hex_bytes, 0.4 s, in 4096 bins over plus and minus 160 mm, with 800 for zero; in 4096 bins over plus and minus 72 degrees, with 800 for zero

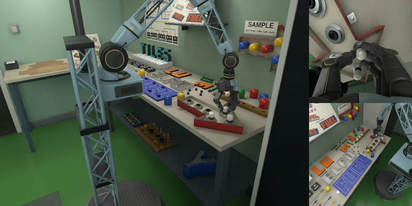R 384 554 1112, 0 100 0, 100 0 4, 26, tips 0 -23 175, 30 10 174, 0 26 179, -30 11 174. Camera 630, -2 42 91, 100 4 0

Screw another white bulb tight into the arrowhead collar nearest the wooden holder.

8087FE8047FF801D06EDF8008008008007F1801800800800800800800
